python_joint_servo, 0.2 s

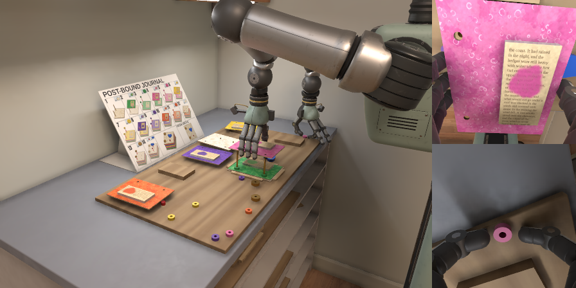R joints 111 75 -130 118 -70 -5 -29, 398 -409 874, 0 0 -100, -94 35 0, 27, tips 0 -23 129, 23 102 129, 0 22 130, -23 102 129. L joints 108 10 -110 106 -68 13 -86, 451 -5 958, -1 -1 -100, -1 -100 1, 111, tips 0 66 145, 23 -63 147, 0 -62 147, -23 -62 147. Torso joints 749. Base. Camera 49 948 1373, 47 -80 -37, -86 -51 1
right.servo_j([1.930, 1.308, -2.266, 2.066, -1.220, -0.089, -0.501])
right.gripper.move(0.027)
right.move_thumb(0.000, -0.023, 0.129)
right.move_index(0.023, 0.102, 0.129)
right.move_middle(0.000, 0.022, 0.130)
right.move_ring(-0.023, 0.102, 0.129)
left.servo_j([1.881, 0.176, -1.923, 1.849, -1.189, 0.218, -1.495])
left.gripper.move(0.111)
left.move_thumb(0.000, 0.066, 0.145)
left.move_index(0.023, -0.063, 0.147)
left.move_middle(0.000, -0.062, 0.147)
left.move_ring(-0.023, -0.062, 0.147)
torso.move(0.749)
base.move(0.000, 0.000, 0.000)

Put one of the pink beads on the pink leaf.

right.servo_j([1.930, 1.307, -2.266, 2.067, -1.220, -0.089, -0.499])
right.move_ring(-0.023, 0.102, 0.130)
left.servo_j([1.869, 0.176, -1.933, 1.845, -1.182, 0.206, -1.500])
left.gripper.move(0.097)
left.move_thumb(0.000, 0.063, 0.146)
left.move_index(0.023, -0.061, 0.147)
left.move_middle(0.000, -0.060, 0.148)
left.move_ring(-0.023, -0.060, 0.147)
